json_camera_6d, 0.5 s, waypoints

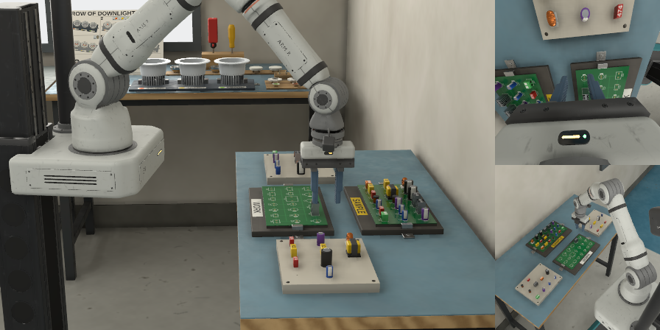R 171 70 1787, 1 96 29, -100 1 -2, 38. Base. Camera 680, -1 -96 -29
{"arm": {"position": [0.171, 0.070, 1.787], "rotation": [0.022, 0.291, -0.957, -1.000, 0.013, -0.019], "gripper": 0.038}, "base": [0.000, 0.000, 0.000]}

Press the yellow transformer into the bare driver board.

{"arm": {"position": [0.211, 0.131, 1.641], "rotation": [0.021, 0.291, -0.957, -1.000, 0.023, -0.015], "gripper": 0.039}, "base": [0.000, 0.000, 0.000]}
